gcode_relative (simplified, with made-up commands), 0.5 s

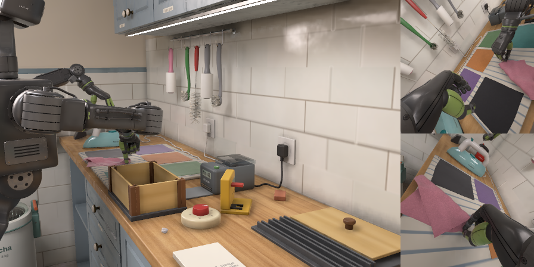R 499 181 27, 2 3 -100, 64 77 4, 0, tips 14 43 122, 18 52 124, 7 45 63, -10 42 56, -22 42 51. L 527 424 191, 4 -3 -100, -71 70 -4, 30, tips 15 -24 124, 21 -69 125, 4 -70 125, -12 -70 122, -28 -72 109. Base. Camera -303 -1184 406, 65 74 -17, 75 -66 -1

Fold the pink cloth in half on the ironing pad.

T1 G91 G1 X3.2 Y-3.9 Z1.0
T2 G91 G1 X0.0 Y0.0 Z0.0 A0.0 B0.0 C0.0 S30.5
